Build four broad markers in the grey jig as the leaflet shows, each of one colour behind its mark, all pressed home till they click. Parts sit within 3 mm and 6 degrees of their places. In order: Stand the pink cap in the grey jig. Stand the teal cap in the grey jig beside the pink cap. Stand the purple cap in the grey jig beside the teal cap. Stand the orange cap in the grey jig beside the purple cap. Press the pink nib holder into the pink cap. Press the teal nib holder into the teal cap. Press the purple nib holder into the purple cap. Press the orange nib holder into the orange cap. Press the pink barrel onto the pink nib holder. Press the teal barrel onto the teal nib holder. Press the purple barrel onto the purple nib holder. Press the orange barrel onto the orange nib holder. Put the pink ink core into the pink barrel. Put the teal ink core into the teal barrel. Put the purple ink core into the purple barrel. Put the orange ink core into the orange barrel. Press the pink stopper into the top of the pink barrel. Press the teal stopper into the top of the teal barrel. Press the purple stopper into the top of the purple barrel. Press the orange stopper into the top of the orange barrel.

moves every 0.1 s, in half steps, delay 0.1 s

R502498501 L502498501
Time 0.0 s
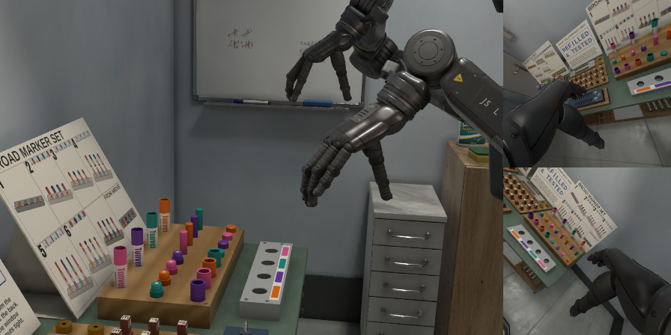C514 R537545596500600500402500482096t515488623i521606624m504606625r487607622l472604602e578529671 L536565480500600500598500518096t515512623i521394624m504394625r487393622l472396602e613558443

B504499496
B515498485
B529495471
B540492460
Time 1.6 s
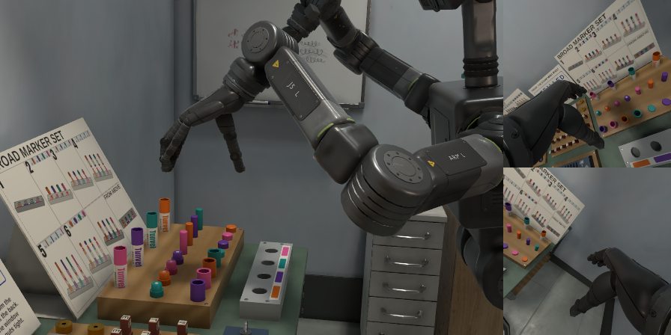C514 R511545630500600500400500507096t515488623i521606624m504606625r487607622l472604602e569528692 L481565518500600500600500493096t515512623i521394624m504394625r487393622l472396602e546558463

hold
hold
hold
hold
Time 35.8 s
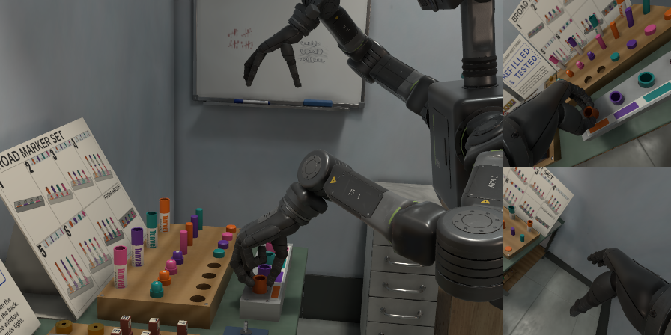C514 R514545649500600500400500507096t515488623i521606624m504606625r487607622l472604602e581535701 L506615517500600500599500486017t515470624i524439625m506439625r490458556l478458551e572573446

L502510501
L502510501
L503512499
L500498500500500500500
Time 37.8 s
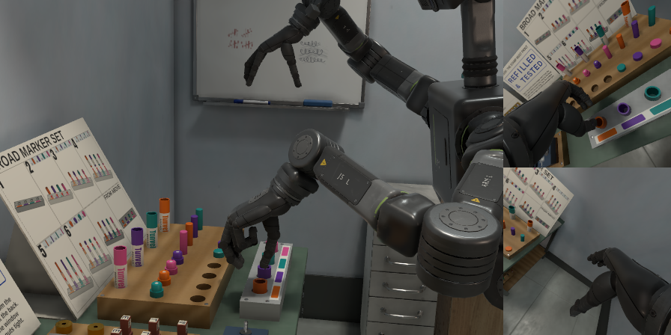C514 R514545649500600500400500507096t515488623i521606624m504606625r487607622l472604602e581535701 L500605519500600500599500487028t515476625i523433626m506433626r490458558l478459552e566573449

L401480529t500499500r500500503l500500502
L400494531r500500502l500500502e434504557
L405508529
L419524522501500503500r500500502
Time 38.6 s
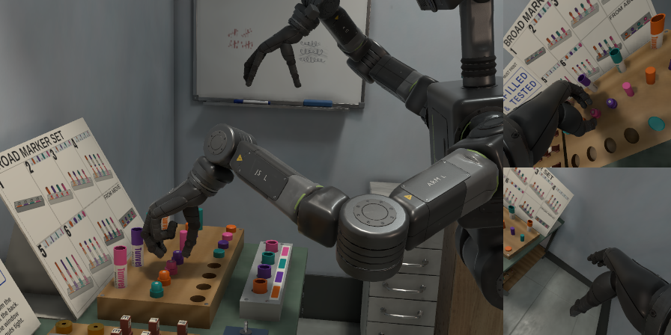C514 R513545649500600500400500507096t515488623i521606624m504606625r487607622l472604602e581535701 L467608529501600500599499487029t515475625i523431625m506431625r490459565l478460559e544577469

L503522499
hold
L501502498
hold
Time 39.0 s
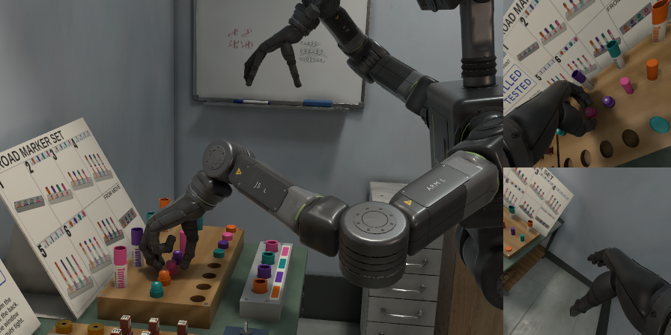C514 R514545649500600500400500507096t515488623i521606624m504606625r487607622l472604602e581535701 L466613529500600500599500487030t515476625i523431625m506431625r490459566l479461560e545580469

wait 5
L502502501
L502504501
L503506499
L503506499
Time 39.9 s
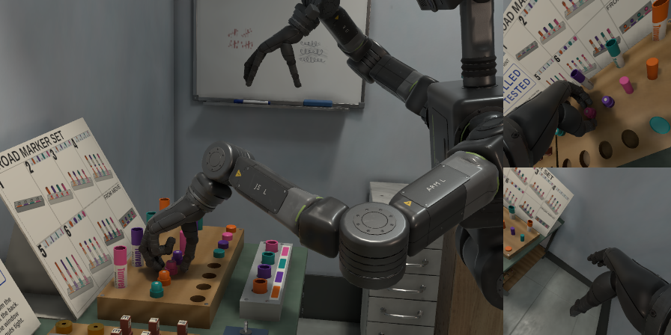C514 R514545649500600500400500507096t515488623i521606624m504606625r487607622l472604602e581535701 L466614529500600500599500487030t515476625i523431625m506431625r490459566l479461560e545580470

L503508499
L503498499
hold
L500498500
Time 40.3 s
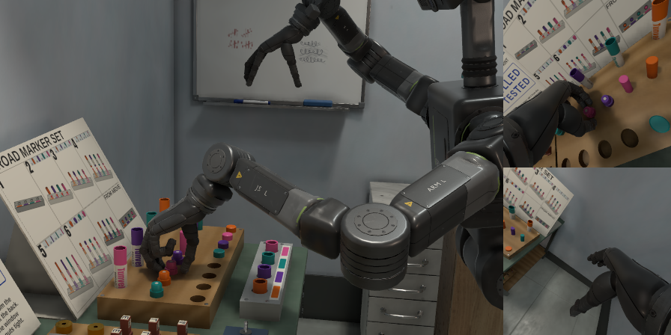C514 R514545649500600500400500507096t515488623i521606624m504606625r487607622l472604602e581535701 L467614529500600500599500487030t515476624i523431625m506431625r490459566l479461560e545580469

hold
Lt500499500
hold
Lt500497500i500502500m500502500
Lt500494500i500505500m500505500
Li500505500m500505500
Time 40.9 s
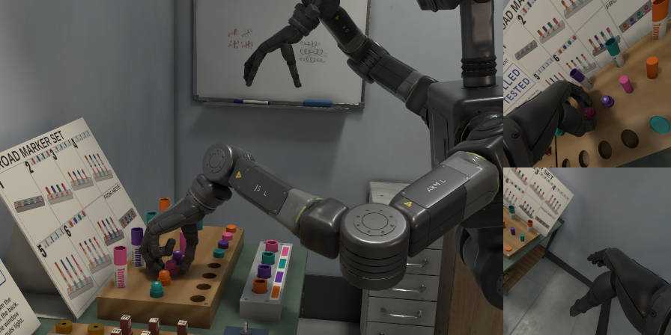C514 R514545649500600500400500507096t515488623i521606624m504606625r487607622l472604602e581535701 L466614529500600500599500487028t515475625i523432625m506432625r490459566l479461560e545580470

L501498498500502500500t500494500i500505500m500505500
Lt500495500i500505500m500505500
Lt500494500i500505500m500505500
Lt500496499i500502499m500502499
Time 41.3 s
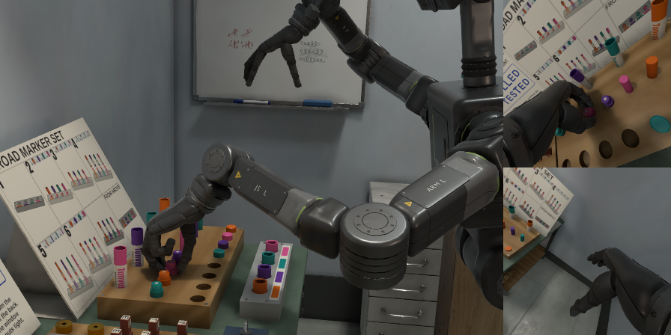C514 R514545649500600500400500507096t515488623i521606624m504606625r487607622l472604602e581535701 L466614529500600500599500486018t515471625i524438626m506437626r490459566l479461560e545580469

Lt501485495i499506498m500506497r500500498l500500498
Lt502475490i498510496m499511494r500500497
Lt503471488i498513495m499514494l501500497
L502492501i498514495r500500497
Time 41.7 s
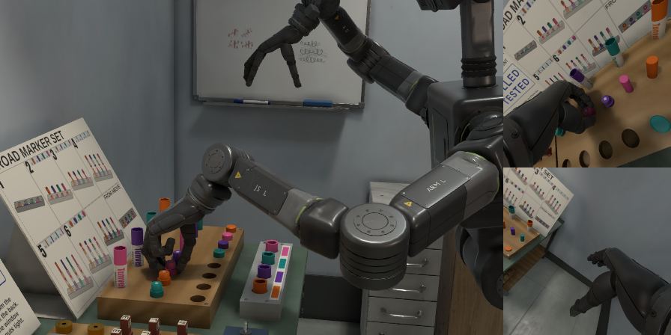C514 R514545649500600500400500507096t515488623i521606624m504606625r487607622l472604602e581535701 L466614529500600500599500486015t516468624i524439625m506438625r490459564l479461558e545580469

L502476501t501479492i498511496m500512495r500500497l501499497
L502456501t501482494i498510497m500511496
L503438499r500500497l500500498
L509432504l500500498
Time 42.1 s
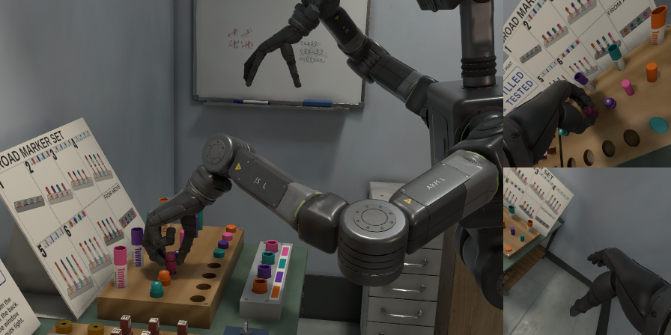C514 R513545649500600500400500507096t515488623i521606624m504606625r487607622l472604602e581535701 L466609529500600500599500486014t516468624i524439625m505438626r491459561l479460555e545579470

L525436518t501481493r499500497l500500498
L547450537
L571466555r500499498l500499498
L587478569t501479493m500511495
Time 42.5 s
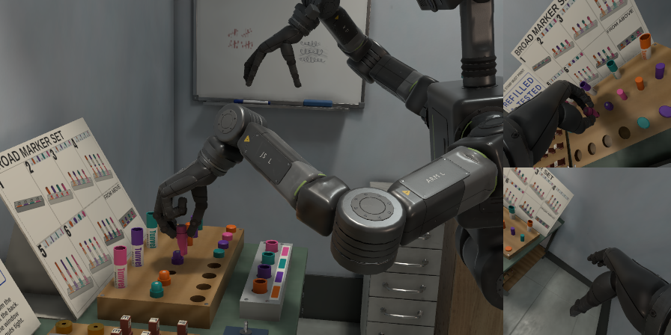C514 R514545649500600500400500507096t515488623i521606624m504606625r487607622l472604602e581535701 L473598534500600500599500486014t515468624i524439625m505438626r490460558l479460553e543575470

L593490574t502476491i498511496m500512494r500499499e486500520
L597498576t502474490i498513495m500514493r499499499l500499499e481502526
L597506576t503473489
L594510573i497513495r500499499
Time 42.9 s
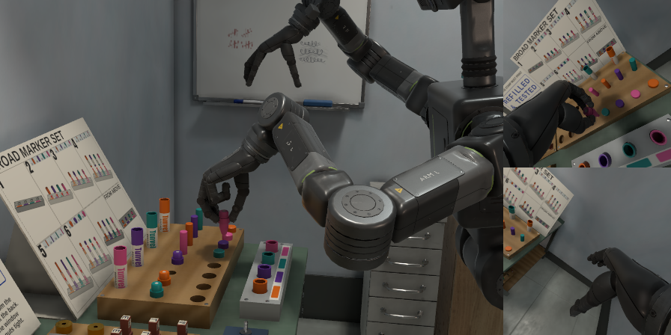C514 R514545649500600500400500508096t515488623i521606624m504606625r487607622l472604602e581535701 L492596549499600500599501486014t515468624i524440625m506438625r490458557l478459551e540575474

L588512567r500499499
L576514560e475496544
L560516546e479480532
L543514531e484476521
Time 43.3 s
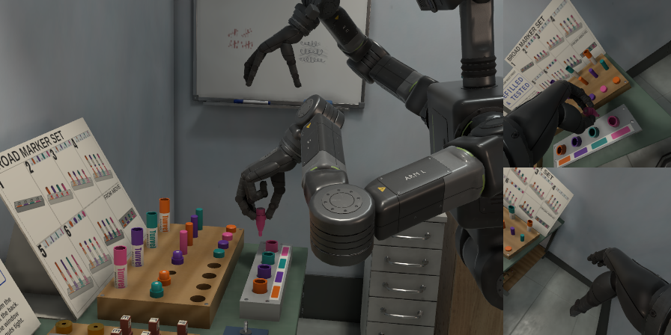C514 R514545649500600500400500507096t515488623i521606624m504606625r487607622l472604602e580535701 L508599562499600500599501486014t515468624i524440625m506438625r490457556l478458551e536577483

L526516516e492486512
L513514506t502478492i498510497m500511495r500499500e498490504
Lt501481493i498509497m500510495
hold
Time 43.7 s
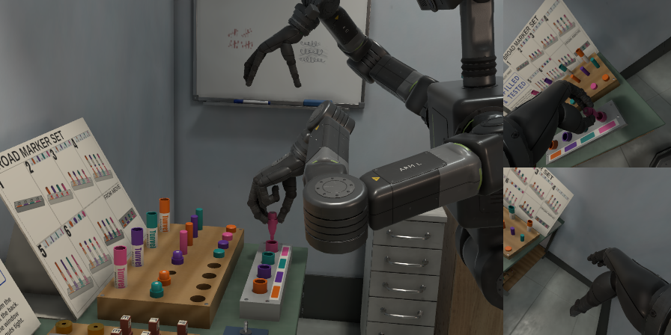C514 R514545649500600500400500507096t515488623i521606624m504606625r487607622l472604602e581535701 L513602566500600500599500486014t515468624i524439625m506438625r490457556l478458551e533574485

L501498498
hold
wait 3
L502498496
hold
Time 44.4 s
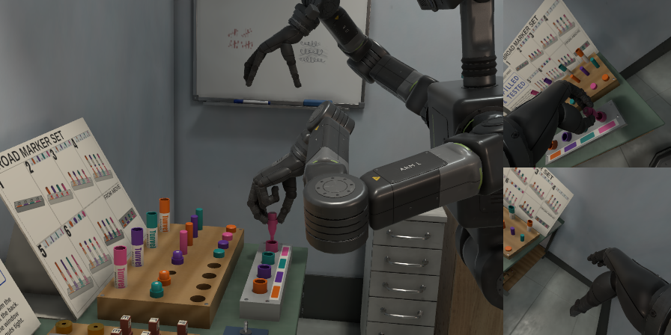C514 R514545649500600500400500507096t515488623i521606624m504606625r487607622l472604602e581535701 L513602566500600500599500486014t515468624i523439625m506438625r490457556l478458551e534574485

hold
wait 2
L503500499500500504500
L504502500502500505500
L504506500
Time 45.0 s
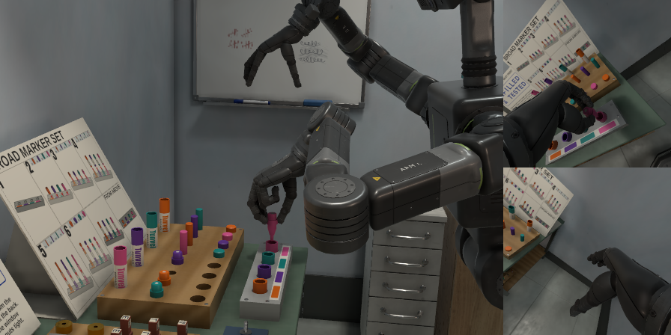C514 R514545649500600500400500507096t515488623i521606624m504606625r487607622l472604602e581535701 L513603565498600500599502486014t515468624i523439625m506438625r490457556l478458551e534574485

L503510499
L501510498
L501508498
L501508498
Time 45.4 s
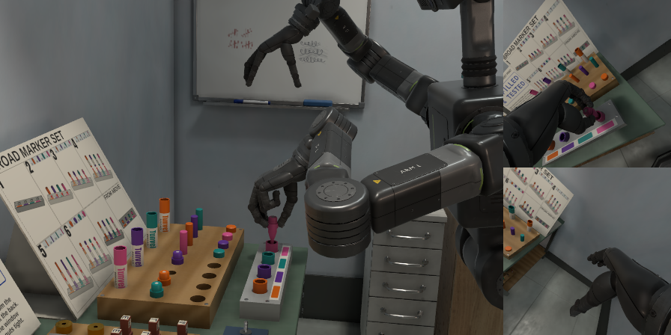C514 R514545649500600500400500507096t515488623i521606624m504606625r487607622l472604602e581535701 L513605566498600501599502486014t515468624i523439625m506438625r490457556l478458551e534575484

L501508498
L501508498
L503510499
L503510499
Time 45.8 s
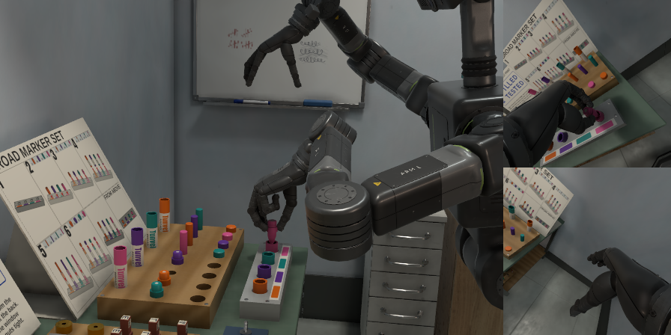C514 R514545649500600500400500507096t515488623i521606624m504606625r487607622l472604602e581535701 L513607566498600501599502486014t515468624i523439625m506438625r490457556l478458551e535576484

L504512497499500502500
L502514496t502478492i498511496m500512495
L502516496t502475491i498512496m500513495
L501512498t502473490i498514495m500514494
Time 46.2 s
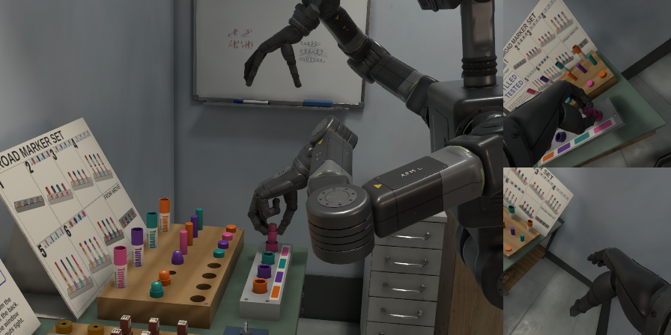C514 R514545649500600500400500507096t515488623i521606624m504606625r487607622l472604602e581535701 L513609566497600501599503486014t515468624i523439625m506438625r490457556l478458551e535577484

L503514499
L503518499
L504520497i498513495
L502522496
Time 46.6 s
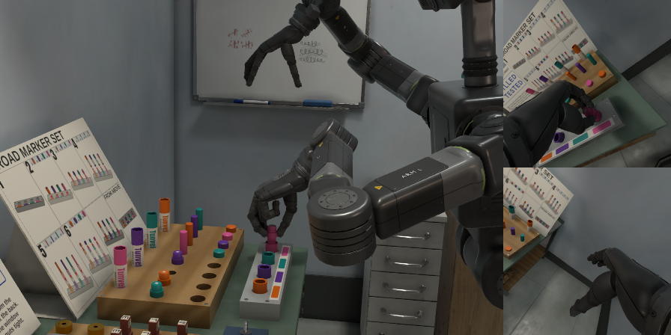C514 R514545649500600500400500507096t515488623i521606624m504606625r487607622l472604602e581535701 L513610566496600501599504486014t514468624i524440625m506438625r490457556l478458551e535578484

L502522496
L502522496
L504520497t505473490
L503520499
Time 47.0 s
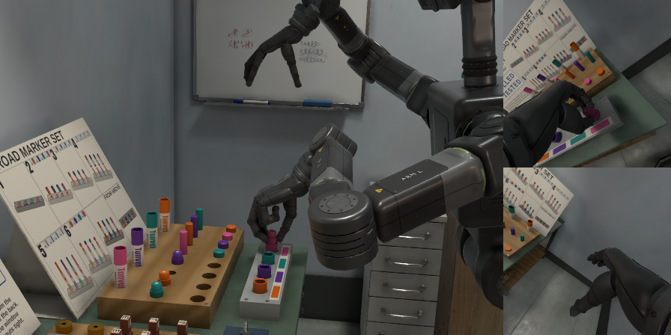C514 R514545649500600500400500507096t515488623i521606624m504606625r487607622l472604602e581535701 L513612566496600501599504486013t513468624i524441625m506438625r490457556l478458551e536580484

L501520498
L504524497
L501498498500500500500t505472489i497511496m499513495
L501498498499500497500
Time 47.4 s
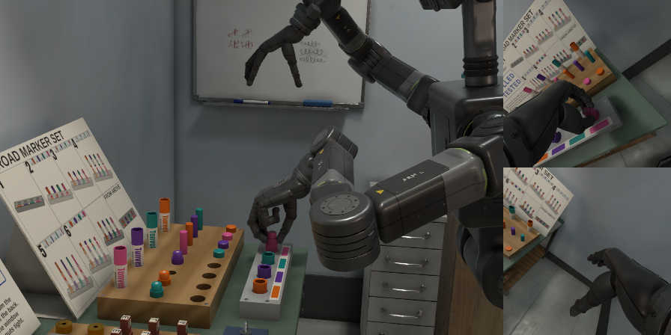C514 R514545649500600500400500507096t515488623i521606624m504606625r487607622l472604602e581535701 L513613566495600501599505486013t513468624i524441624m506438624r490457556l478458551e536580483

hold
hold
hold
hold
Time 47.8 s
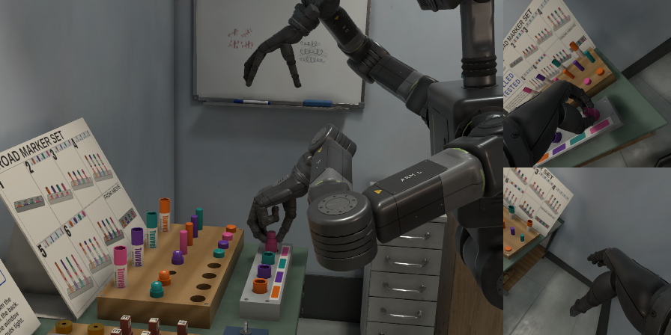C514 R514545649500600500400500507096t515488623i521606624m504606625r487607622l472604602e580535701 L513612566497600501599503486014t513468624i524440625m505438625r490457556l478458551e536580484

L504500497t503482494i499508497m500509496
L504500497501498498500t501496499i500502499m500502499
Lt500501500i500499500m500499500
L501496498t500502500i499499500m500499500
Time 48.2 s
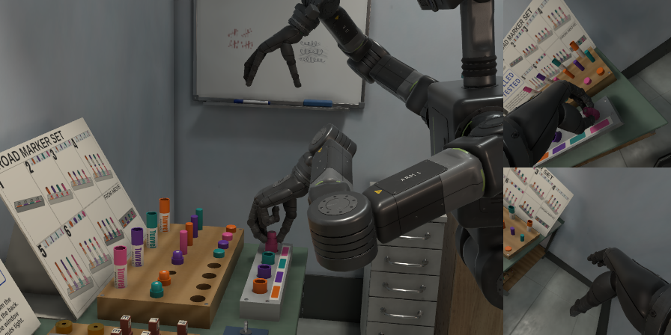C514 R514545649500600500400500507096t515488623i521606624m504606625r487607622l472604602e581535701 L513612566497600501599503487015t514468624i524439625m505437625r490457556l478458551e536580484

L503484499t500502500i499498500m500498500
L502466496t500502500i500498500m500498500
L492440488t501506500i500493500m500494500r500501502l500501501
L481426474t501505500r500500504l501503503
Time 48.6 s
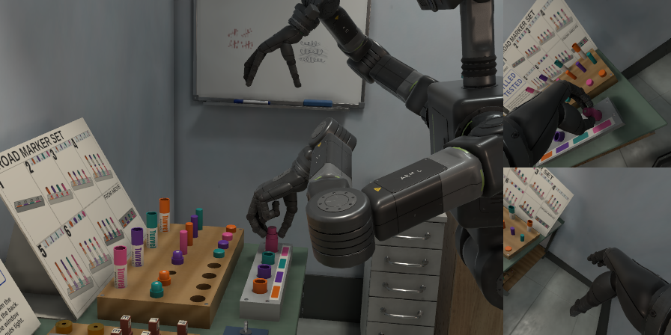C514 R514545649500600500400500507096t515488623i521606624m504606625r487607622l472604602e581535701 L513608565498600501599503487020t513471624i524437625m505435625r490457556l478458551e535579484

L463428452m501497500r500501504l501502505
L447440429t501501500r500503504e524458443
L436458415r500503504l500500502e536466433
L431472411500500500500r500500503l500499503
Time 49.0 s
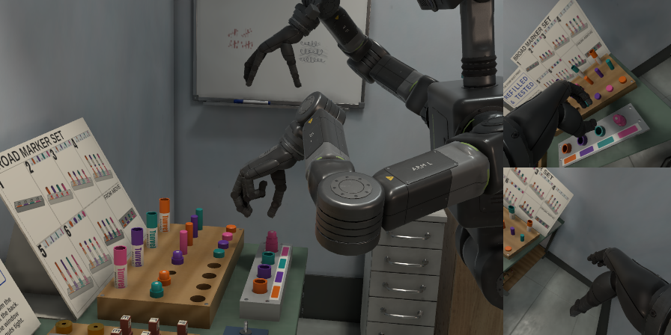C514 R514545649500600500400500507096t515488623i521606624m504606625r487607622l472604602e581535701 L504595555498600501599503487030t514476624i524431625m506430625r490459561l479461556e537571477

L429486410r500499504
L428492409500500500500r500500502l500500503
L429502410r500500502
L430510408498500499500r500501501
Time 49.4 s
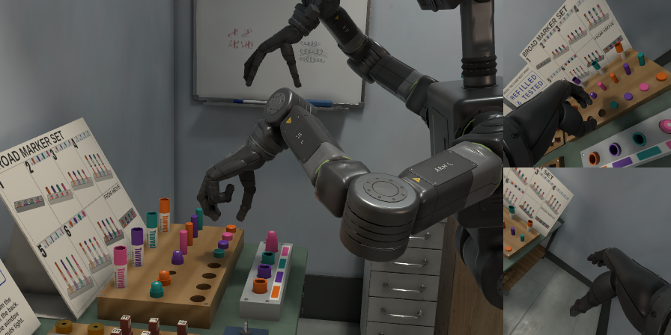C514 R514545649500600500400500507096t515488623i521606624m504606625r487607622l472604602e581535701 L489592537498600501599502487030t515476624i524431625m506431625r490459565l478460559e545568465

L432516409
L430522412500500500500
L432532413e518502484
L437542418
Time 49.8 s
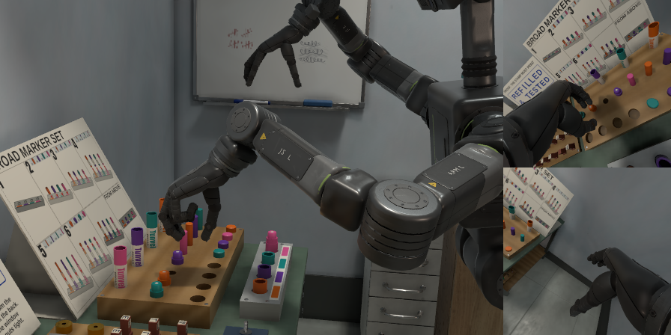C514 R514545649500600500400500507096t515488623i521606624m504606625r487607622l472604602e581535701 L475597519500600500599500486030t515476624i524431625m506431625r490460566l478461559e551569459

L446548431500500500500
L458556447
L475556468
L491548487
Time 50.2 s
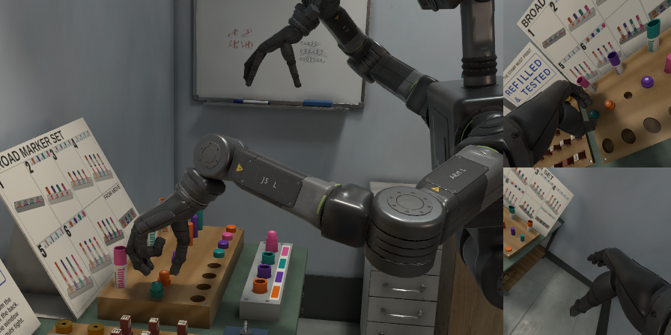C514 R514545649500600500400500507096t515488623i521606624m504606625r487607622l472604602e581535702 L464607506501600500599500486030t515476624i524431625m506431625r490460566l478461559e553571458

L499534497
L502522501
L502510501
hold
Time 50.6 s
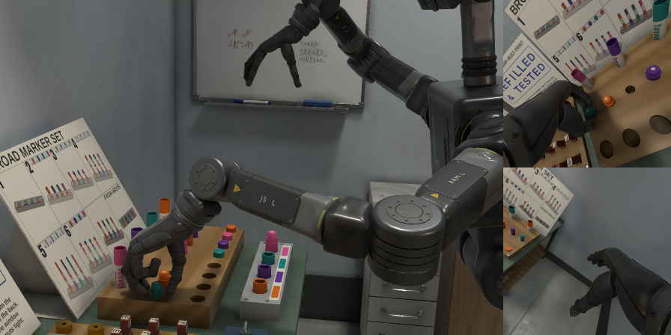C514 R514545649500600500400500507096t515488623i521606624m504606625r487607622l472604602e581535702 L463614505500600500599500486030t515476624i524431625m506431625r490460566l478461559e553574458

hold
hold
hold
L504498502
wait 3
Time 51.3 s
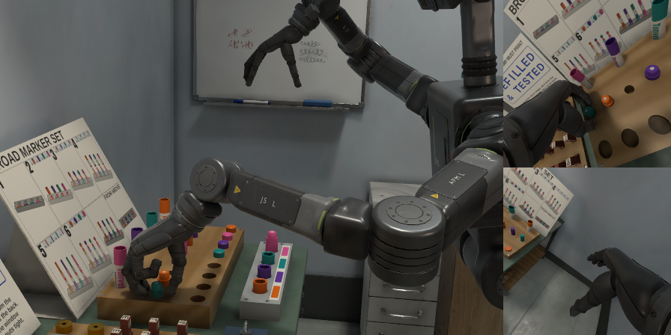C514 R514545649500600500400500507096t515488623i521606624m504606625r487607622l472604602e581535702 L463614505500600500599500486030t515476624i524431625m506431625r490460566l478461559e554574458

Lt500495500i500504500m500505500
L500498500
Li500504500m500505500
Lt500496500i500504500m500505500
Lt500496500i500504500m500505500
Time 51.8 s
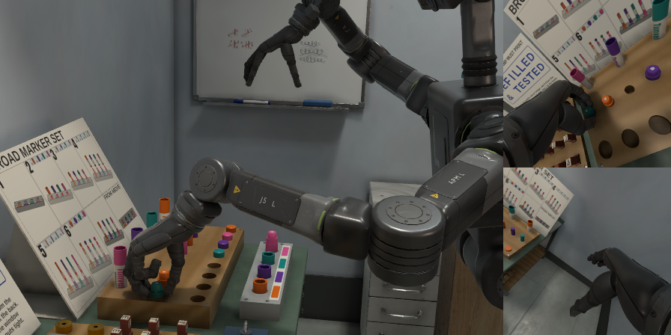C514 R514545649500600500400500507096t515488623i521606624m504606625r487607622l472604602e581535702 L463614505500600500599500486021t515471624i524435625m506436625r490460566l478461559e553574459

L502498501t500496500i500504500m500505500
Lt500501500i500502500m500500499
L502498501t501489497i499504499m500505498r500500499
Lt502478493i498509497m499510496r500500497l501500497
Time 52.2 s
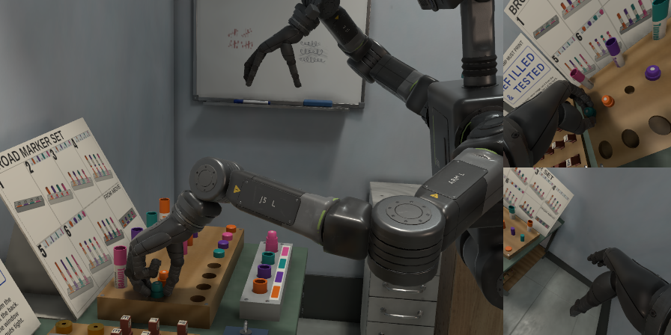C514 R514545649500600500400500507096t515488623i521606624m504606625r487607622l472604602e581535701 L463614505500600500599500486018t515471625i524438626m506438626r490460566l478461559e553574459

L502490501t503470488i498512495m499514494
L502474501t503472489i498513495r500500497
L502454501i498514495m500514494r500500497l501499498
L502440501i498515495l501499498
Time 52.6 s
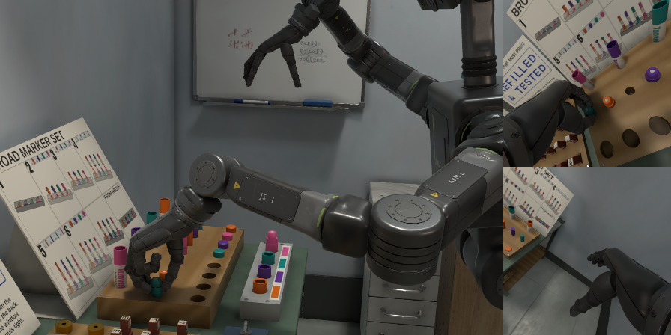C514 R513545649500600500400500507096t515488623i521606624m504606625r487607622l472604602e581535701 L463612505500600500599500486014t515467624i524438625m506439625r490460562l479461556e553573459

L508436506r500500497l500500498
L520440518m499514493r500500497l500500498
L539452536e500478496
L561464555r500499498l500499498
